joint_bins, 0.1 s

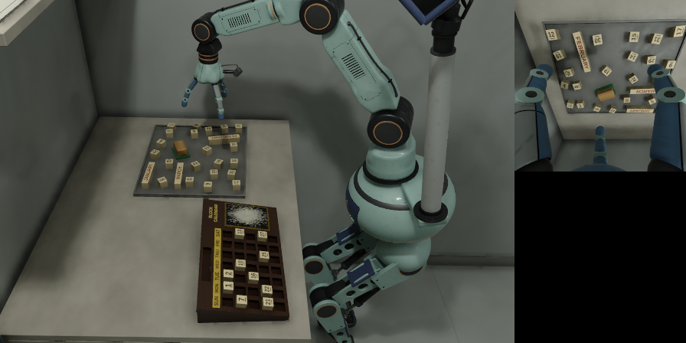R joints 24 22 81 5 67 -81, 484 -215 189, 1 0 -100, 57 82 0, 142, tips 0 -82 147, 71 41 147, -71 41 147. Torso joints 198. Base. Camera 448 1175 960, -7 -80 -60, -100 7 2

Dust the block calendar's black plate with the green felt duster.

128 128 128 128 128 128 255 128 128 128 128 128 128 128 128 128 128 129 125 128
